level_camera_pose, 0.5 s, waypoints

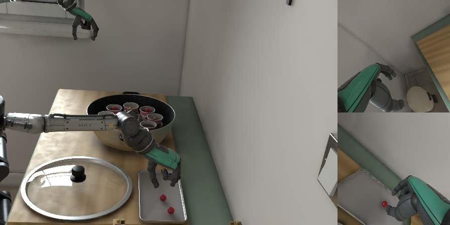R 50 671 992, 6 100 1, 98 -6 17, 17, tips 15 25 124, 15 69 125, 6 44 74, -10 40 66, -22 39 60. L -325 530 1862, 0 100 0, -94 0 -35, 62, tips 15 -8 125, 24 -86 126, 7 -85 125, -10 -41 66, -21 -39 59. Base. Camera 744, 4 42 91, 100 -9 0
R512668498506600501598494517017t500500500i500500500m500500500r500500500l500500500 L419632716500600500406500465062t500500500i500500500m500500500r500500500l500500500 B500500500

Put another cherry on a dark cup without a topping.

R512672498507600501598493517016t500502500i500499500 L419632716500600500406500465063m500501500r500500499
